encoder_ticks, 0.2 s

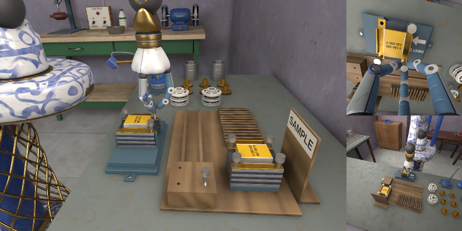R joints 13 29 6 122 -5 29 -73, 438 -51 107, 0 0 -100, 34 94 0, 12, tips 0 -14 146, 12 7 146, -11 7 145. Torso joints 576. Base. Camera 541 -579 355, -9 88 -47, 100 8 -3
2193,2380,2112,3440,1987,2378,1217,12,0,-14,146,12,7,146,-11,7,145,576,0,0,2048

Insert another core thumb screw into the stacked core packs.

2260,2393,2193,3439,1897,2378,969,0,0,-11,144,8,5,144,-7,5,143,576,0,0,2048
